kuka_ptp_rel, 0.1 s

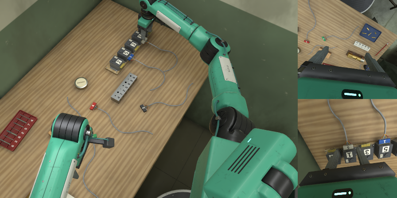R joints 34 72 -18 59 68 -96 -9, 492 -800 94, 1 0 -100, 27 96 0, 52. L joints 105 13 -84 97 -75 97 -94, 499 -48 315, 0 0 -100, 0 100 0, 110. Torso joints 660. Base. Camera 276 192 1184, 8 -50 -86, -96 -26 6

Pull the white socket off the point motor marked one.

R: PTP_REL {A1 -0.50, A2 -0.51, A3 -0.07, A4 -0.46, A5 -0.18, A6 0.87, A7 -0.14}
